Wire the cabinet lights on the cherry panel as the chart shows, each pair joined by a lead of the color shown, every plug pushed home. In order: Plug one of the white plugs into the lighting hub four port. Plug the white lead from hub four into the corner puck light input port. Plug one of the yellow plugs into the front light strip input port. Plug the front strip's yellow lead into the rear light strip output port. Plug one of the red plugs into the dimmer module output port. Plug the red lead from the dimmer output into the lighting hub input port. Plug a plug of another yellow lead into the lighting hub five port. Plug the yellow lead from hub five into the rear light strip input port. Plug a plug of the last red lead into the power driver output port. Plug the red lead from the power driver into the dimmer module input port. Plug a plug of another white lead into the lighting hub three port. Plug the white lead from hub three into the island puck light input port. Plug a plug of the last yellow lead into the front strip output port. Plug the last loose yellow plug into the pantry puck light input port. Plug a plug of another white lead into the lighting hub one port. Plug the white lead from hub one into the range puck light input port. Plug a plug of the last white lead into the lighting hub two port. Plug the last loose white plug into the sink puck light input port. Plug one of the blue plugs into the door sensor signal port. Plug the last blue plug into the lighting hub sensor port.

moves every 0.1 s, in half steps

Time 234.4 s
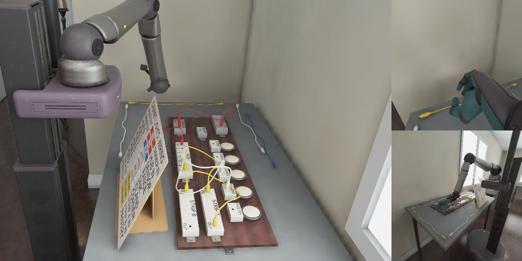C528 R450655650449568552547471584009t517530606i518564608m506543575r490540566l478539560e454547569

R384580569446462491500
R389588553450466487500e433552532
R401586536456472485500e437556528
R419578520466480485500
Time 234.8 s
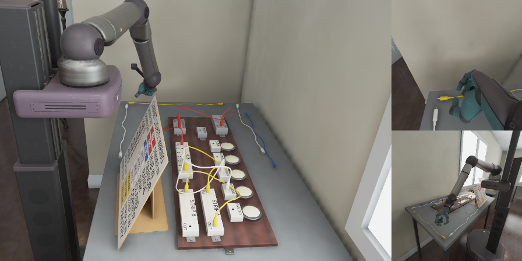C528 R432670657446582521528494596009t517530606i518564608m506543575r490540566l478539560e444554574

R450552509478488489500
R474528503
hold
hold
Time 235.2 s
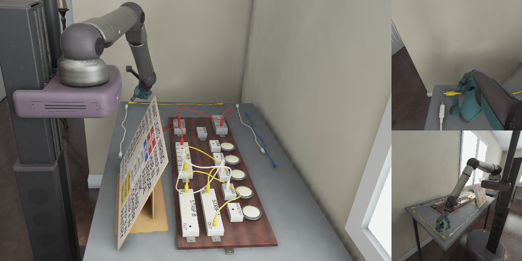C528 R427675658448585513525500597009t517530606i518564608m506543575r490540566l478539560e440559576

hold
hold
R494504506502486500500
R490512514502470500500
R488518520500460500500
